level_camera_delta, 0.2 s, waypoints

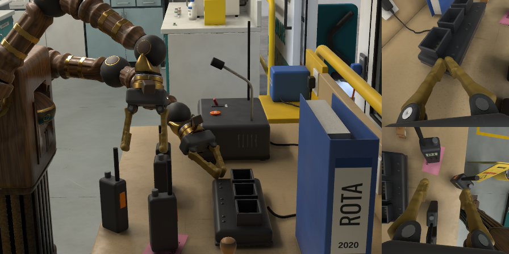R -111 451 1279, -8 91 -42, -98 0 18, 69. L 57 583 1444, 49 49 -72, -82 -1 -57, 0. Camera 640, -1 31 95, 100 2 0

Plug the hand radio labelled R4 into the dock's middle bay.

R488500508500523500509 L501501500500500500500
